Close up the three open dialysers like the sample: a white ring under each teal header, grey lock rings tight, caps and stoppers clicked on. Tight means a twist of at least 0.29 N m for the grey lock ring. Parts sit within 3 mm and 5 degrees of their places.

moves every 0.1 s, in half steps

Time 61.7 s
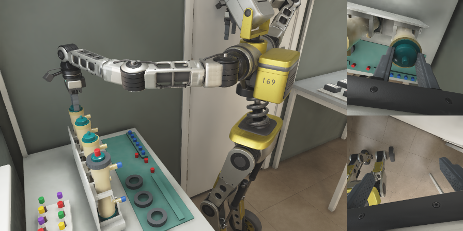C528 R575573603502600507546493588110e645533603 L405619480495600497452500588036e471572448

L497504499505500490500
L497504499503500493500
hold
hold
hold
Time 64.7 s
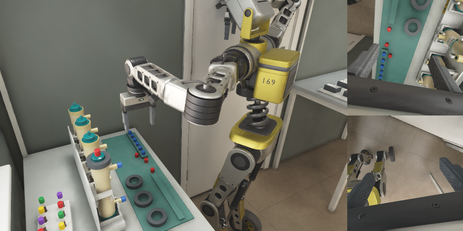C528 R575573603502600507546493588110e645533603 L473621444498600503412500452084e523568389

L535574405496500498500
L535574405e582488488
L534576408497500499500e576494493
L534580410e560498498
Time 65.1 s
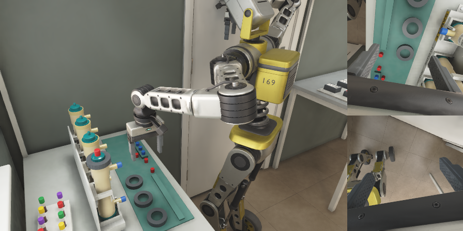C528 R575573603502600507546493588110e645533603 L481637424499600501412500452084e541566386

L532584416
L529592425499500498500
L523602436e497514499
L517604452e485524498
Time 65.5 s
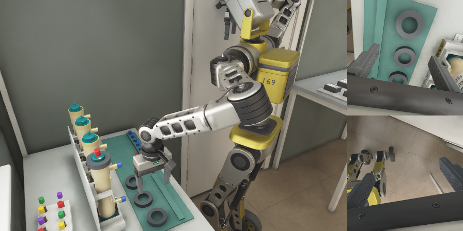C528 R575573603502600507546493588110e645533603 L487657408500600501412501452084e546566386

L510598468e473528498
L507576481498500501500
L503550493
L500526500
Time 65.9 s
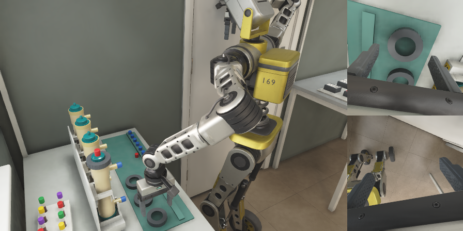C528 R575573603502600507546493588110e645533603 L489674403500600500412500452084e540571385

hold
L500500500
hold
L500500500
L500508500
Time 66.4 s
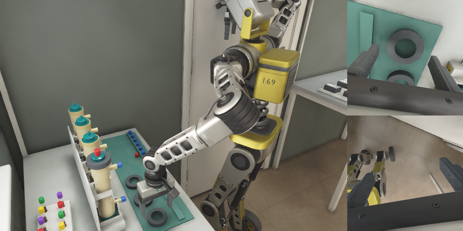C528 R575573603502600507546493588110e645533603 L489675403500600500412500452084e539571385

L497520499
L497530499
L498536501
L500532500e485516502
